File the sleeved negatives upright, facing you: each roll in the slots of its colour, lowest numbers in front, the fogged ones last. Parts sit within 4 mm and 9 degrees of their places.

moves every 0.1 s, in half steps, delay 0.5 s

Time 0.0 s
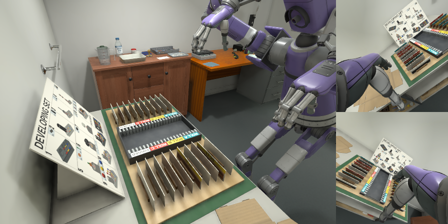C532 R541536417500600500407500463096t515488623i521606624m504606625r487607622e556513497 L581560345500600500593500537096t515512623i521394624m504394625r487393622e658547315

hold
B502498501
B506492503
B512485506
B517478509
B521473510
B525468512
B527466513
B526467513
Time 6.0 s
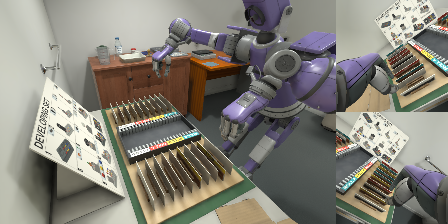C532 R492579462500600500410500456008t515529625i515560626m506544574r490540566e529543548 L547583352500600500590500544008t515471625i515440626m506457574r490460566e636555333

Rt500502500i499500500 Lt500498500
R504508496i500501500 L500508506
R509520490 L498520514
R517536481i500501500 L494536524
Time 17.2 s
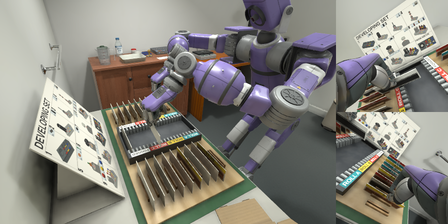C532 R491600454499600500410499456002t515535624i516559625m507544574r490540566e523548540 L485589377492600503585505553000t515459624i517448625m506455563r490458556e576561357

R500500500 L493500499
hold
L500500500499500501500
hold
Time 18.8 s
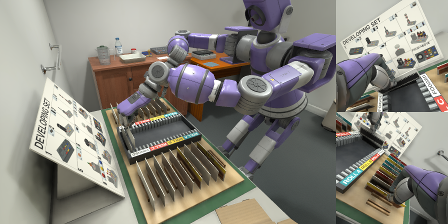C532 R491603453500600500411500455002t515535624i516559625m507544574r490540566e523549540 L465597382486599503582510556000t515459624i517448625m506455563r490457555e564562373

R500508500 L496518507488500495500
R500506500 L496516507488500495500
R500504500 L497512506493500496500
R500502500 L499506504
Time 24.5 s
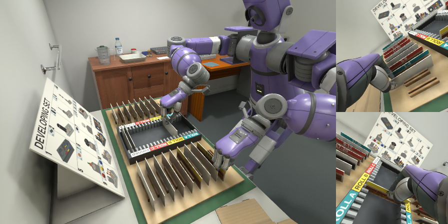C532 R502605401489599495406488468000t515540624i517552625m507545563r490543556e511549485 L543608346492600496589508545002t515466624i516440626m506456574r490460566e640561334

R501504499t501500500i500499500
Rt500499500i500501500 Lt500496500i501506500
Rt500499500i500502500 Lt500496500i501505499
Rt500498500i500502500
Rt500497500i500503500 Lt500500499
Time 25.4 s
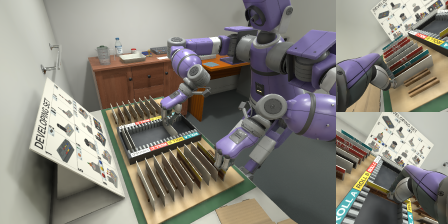C532 R502606401489599496406488468000t515539624i517554625m507545563r490543556e512550483 L543608346492600496589508545000t515462624i517447626m506456574r490460566e640561334

R502456504503480503500r500499506 L500466500i502511496m500500497r500500497
R502460507503474503500t500499500m500501504r500499505 L500448500t501489497m500500497e501478496
R503466508504468504500m500500502 L500432500m500500497r500500497
R503476511504468504500m499500502e498476538 L499428501
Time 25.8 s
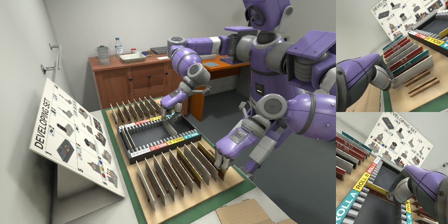C532 R502604401489599496406488467000t515536624i516557625m507544565r490541558e512549484 L542608346492600496589508545000t515461624i517448626m506456572r490460564e640561334

R505478513504466504500m499500502 L492434509499508499500m500500497r500499497
R504478514504466504500m500500502 L482440516497516500500
R504478517504468504500 L471456525496522502500m500500497r500499498
R504476517504466504500 L462468536494528503500
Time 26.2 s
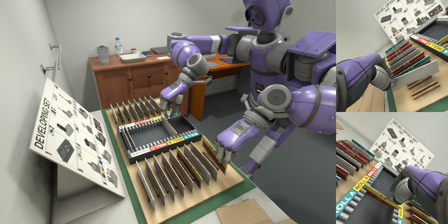C532 R503595402487599497415487450002t515535624i516559625m507544571r490540565e511544490 L543597345492600496589509545000t515460624i517449626m506456568r490460560e640557333

R504476517504466504500t500499501 L458482540494534503500
R504476517504466504500 L455490543494536503500m500499499r500499499
R504478517504466504500 L454494545494538503500
R502478515504468504500 L454494545494538503500
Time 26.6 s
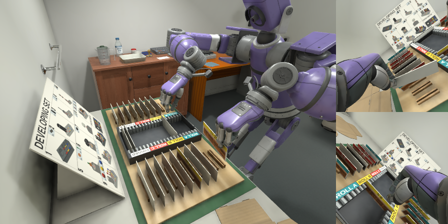C532 R503591404485599496428486432002t515535624i516559625m506544573r490540566e511541496 L540586348492600495592509538000t515460624i517448626m507456565r490459557e637555333

R502478515504468504500e506484529 L455494543494536503500
R504478514504466504500 L455494543494538503500
R503480511504466504500 L455494543493538505500
R503482508506466503500 L454496545494536503500
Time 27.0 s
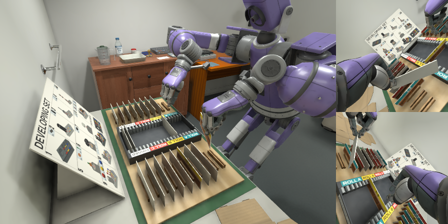C532 R504586408482598496448487416003t515534625i516559625m507544574r490540566e511538504 L531582357489599494598512514000t515460624i517448626m507456563r490458556e628556333

R503480506504468504500 L454494545494536503500
R504482504504468504500 L455494543494536503500
R504484501504466504500 L455494543494538503500
R504486498504466504500 L455492543493538505500e446494518
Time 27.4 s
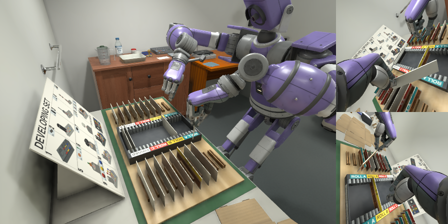C532 R505581411480598494470488405003t515534625i516559625m507544574r490540566e513536511 L521581366485599493598514485000t515460624i517448626m506455563r490458556e618557334

R505488494506466505500e500494492 L454492545493538505500
R508488488506466505500 L454492545494538503500
R506490481504466504500 L454492545494538503500
R505496480504466504500 L454494542494536503500t503490496r500499500
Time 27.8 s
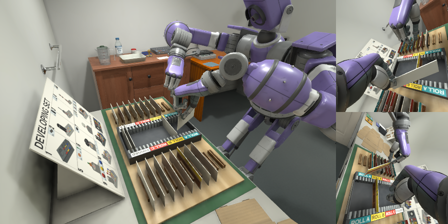C532 R506577412479597493494491401003t515534625i516559625m507544574r490540566e513535514 L511579376481598493590515459000t515460624i517448626m506455563r490458556e607559337

R505496477504468504500 L458496540494534503500
R506498476504472504500 L463496534494530503500
R505500477503478503500 L472496528494524503500
R505502483501486501500 L480496519497516503500
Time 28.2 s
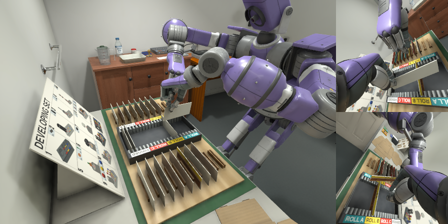C532 R507574410477597491519495402003t515534625i516559625m507544574r490540566e513534512 L502578385477597495575514435000t515460624i517448626m506455563r490458556e595558342

R502500491501494501500 L491498510499508501500
hold
hold
hold
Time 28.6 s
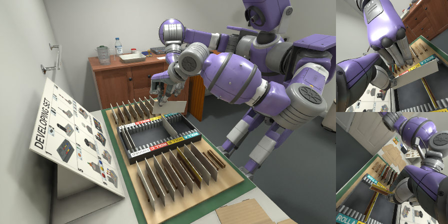C532 R508573405477597489540499408003t515534625i516559625m507544574r490540566e512536505 L493577393474597497557513419000t516460624i517448626m506455563r490457556e583557350

hold
hold
R494512500496498499500
R490524499493496499500
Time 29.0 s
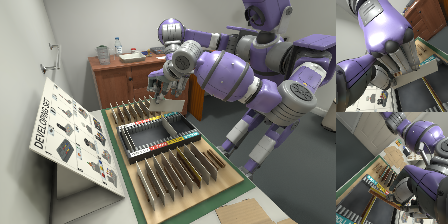C532 R508574404477597489544500410003t515534625i516559625m507544574r490540566e512536502 L491576395473596497552512416000t516460624i517448626m506455563r490457556e580557353

R489530498493498499500e498520509
R491526498e499512504
R494518497497500500500e500506503
R497510497e500504503
R499508499
hold
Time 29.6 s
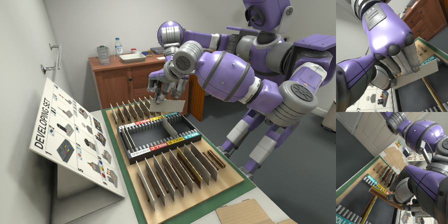C532 R507576403478596486545498411003t515534625i516559625m507544574r490540566e511539503 L491576395473596497552512416000t516460624i517448626m506455563r490457556e580557353

hold
hold
Rt500504500i500498500
Rt500506499i500496500
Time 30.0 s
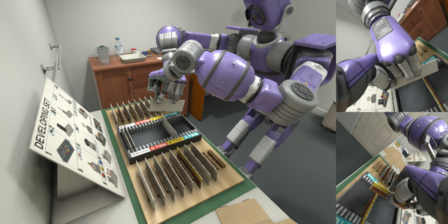C532 R506580403478596483546495411003t515534625i516559625m507544574r490540566e511540504 L491576395473596497552512416000t516460624i517448626m506455563r490457556e580556353

Rt500506499i500496500
Rt500505500i500495500
Ri500495500
hold
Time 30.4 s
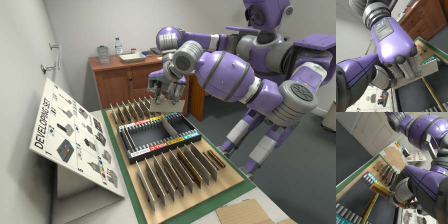C532 R506581403478596484546495411002t515534625i516559625m507544574r490540566e511541504 L491576395473596497552512416000t516460624i517448626m506455563r490457556e580557353

Rt501503498i501496498
Rt501508496i501492496m500500498r500500498
Rt501512495i502490495m500500497r500500497
Rt501511496m500500497
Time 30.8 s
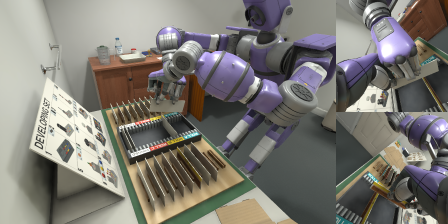C532 R506581403478596484546495411000t515540625i516555626m507544574r490540566e511541504 L491576395473596497552512416000t516460624i517448626m506455563r490457556e580557353

Rm500500497r500500497
Rm500500497r500500497
Rm500500497
Rm500500497r500500497 Lt501492497i501508497
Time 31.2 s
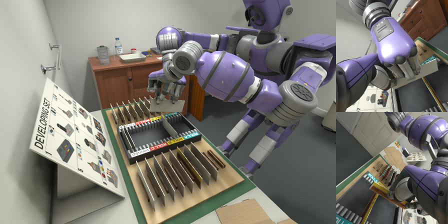C532 R506581403478596484546495411000t515541624i516553625m507544572r490540564e511541504 L491577395473596497552512416000t516460624i517449626m506455563r490457556e580557353

R500498500 L499498499t500497499i500503499
Rm500500497r500501497 Lt500501500i500499500
Lt500501500i500499500
Rm500500497 Lt500502500i500498500
Rm500501498r500501499 Lt500502500i500497500
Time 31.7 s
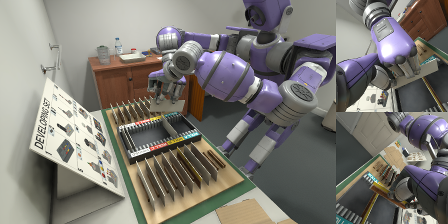C532 R506581403478596484546495411000t515541624i517553625m507544568r490540560e511541504 L491577395473596497552512416000t516460624i517449626m506455563r490457556e580557353

L500498500t500504500i499494500m500500502r500501502
L504488501t500504500i499494500m500500504r500501505
L508474500m500501504r500501505
L514464494501494499500m500503505r500501505
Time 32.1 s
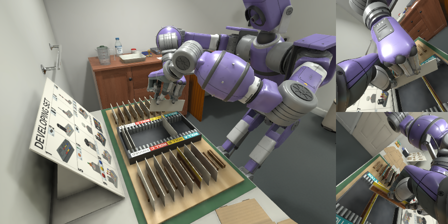C532 R506580403478596484546495411000t515541624i517553625m507544564r490541557e511541504 L491576395473596497553512416000t516463624i517447626m507455563r490457556e580557353

L516460485503486497500t500499500m500502505r500501505
R499500499499506499500 L520466478503476497500m500500503r500501504
R497502497498514496500 L521478471504470496500m500500502r500501503e531480474
R494504495498522496500 L522496466505466494500m500500502
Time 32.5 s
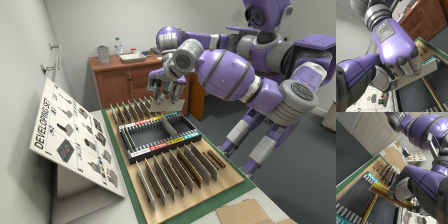C532 R506580403478596484546495411000t515541624i517553625m507545563r490542556e511541504 L491575395473596497552512416003t515467624i516442626m507455566r490458559e580556353

R493504493497528494500 L524512465505464494500
R491504492495532493500 L527524465507464495500m500499502
R490506493497536492500 L528528463507462495500
R491506492497536492500 L531530463505462494500
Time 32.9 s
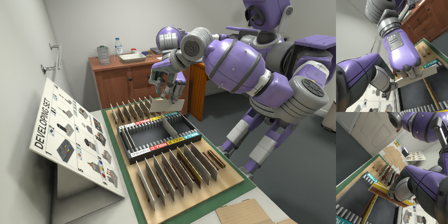C532 R506580403478596484543495410000t515541624i517553625m507545563r490542556e511541504 L495567392475597496563513423003t515466624i516440626m507457571r490459565e582553350

R491506492495536493500e501488499 L534532466505462494500
R491506492495536493500e500486497 L535534467505462494500
R491506492494538492500e500490494 L535538467505462494500
R491506492494538492500 L537538466505462494500
